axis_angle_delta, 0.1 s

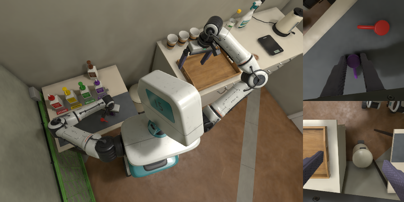R 360 -289 521, 0 0 -100, 0 100 0, 128. L 359 201 26, 0 0 -100, 44 90 0, 30. Base. Camera -61 159 1231, 34 -22 -91, -29 -95 12

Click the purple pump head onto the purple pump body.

right position: 0.0 0.0 0.0
left position: 0.0 0.0 0.0; rotation: -0.53 -0.74 0.42 0.1; gripper: 1.1
base: 0.0 0.0 0.0
